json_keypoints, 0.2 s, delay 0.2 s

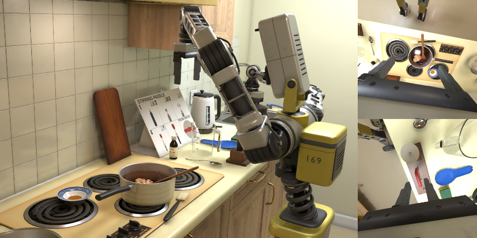R 391 -456 209, 2 3 -100, 100 -2 2, 34. L 369 142 453, 0 0 -100, 0 100 0, 110. Base. Camera -375 1341 673, 52 -81 -25, -83 -55 4
{"right": {"points": [389.3, -459.7, 328.4, 364.4, -455.2, 208.0, 418.6, -456.5, 209.0]}, "left": {"points": [368.6, 142.3, 572.8, 368.6, 207.3, 452.7, 368.8, 77.3, 452.8]}, "base": [0.0, 0.0, 0.000]}

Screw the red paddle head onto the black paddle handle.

{"right": {"points": [394.6, -459.9, 323.6, 367.2, -461.8, 203.7, 421.4, -458.5, 203.6]}, "left": {"points": [368.3, 142.2, 572.7, 368.3, 207.1, 452.7, 368.5, 77.1, 452.7]}, "base": [-0.1, 0.0, 0.000]}
